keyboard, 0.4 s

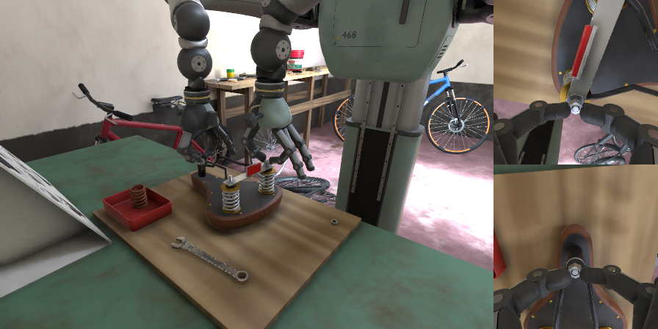R -115 278 666, 0 100 0, 65 0 76, 7, tips 0 -14 128, 23 93 137, 0 11 130, -23 92 137. L 46 248 582, 0 100 1, -84 -1 54, 8, tips 0 13 128, 23 -91 138, 0 -12 130, -23 -91 137. Base. Camera 368, 0 40 92, 100 0 0

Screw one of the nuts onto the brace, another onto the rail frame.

R> e22 x7 L> d1 e43 j1 x8 index 0 2 1
